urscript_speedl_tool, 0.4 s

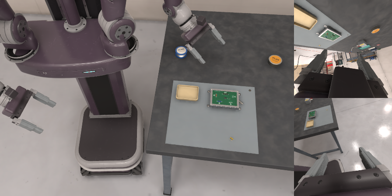R -396 815 482, 73 66 -18, -23 0 -97, 94. L 193 826 755, 63 65 -42, 74 -35 57, 94. Camera 999, -5 83 55, 100 6 0

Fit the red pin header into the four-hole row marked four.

speedl(in_tool([0.000, 0.000, 0.000, 0.00, 0.00, 0.00]), a=5) # right
rq_move(0) # right
speedl(in_tool([-0.005, -0.007, 0.018, 0.08, 0.13, 0.77]), a=5) # left
rq_move(112) # left
